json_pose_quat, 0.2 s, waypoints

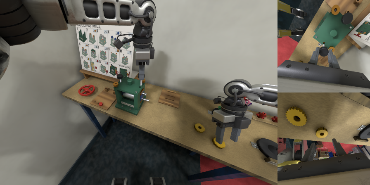R 255 -357 898, -50 -5 -87, 11 -99 0, 55. L 477 -17 1061, 0 0 -100, 100 2 0, 28. Base. Camera 122 -1 1292, 72 -1 -70, -1 -100 0
{"right": {"position": [0.255, -0.357, 0.898], "rotation": [0.014, 0.964, 0.051, -0.259], "gripper": 0.055}, "left": {"position": [0.477, -0.017, 1.061], "rotation": [0.001, -0.702, -0.713, 0.001], "gripper": 0.028}, "base": [0.000, 0.000, 0.000]}

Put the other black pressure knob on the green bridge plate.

{"right": {"position": [0.255, -0.357, 0.897]}, "left": {"rotation": [0.001, -0.700, -0.714, 0.000], "gripper": 0.018}}
